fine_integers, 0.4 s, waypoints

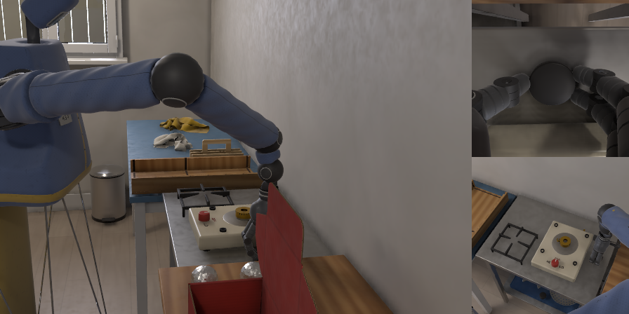R 801 -160 22, 0 0 -100, -98 -20 0, 49, tips 0 -35 176, 15 35 178, -15 36 178. Camera 775 -1633 768, -5 96 -29, 100 6 3
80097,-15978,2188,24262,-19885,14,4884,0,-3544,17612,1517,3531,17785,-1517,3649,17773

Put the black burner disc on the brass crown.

80079,-15794,4617,24283,-19896,46,3384,0,-2149,17262,1517,2376,17582,-1517,2482,17573
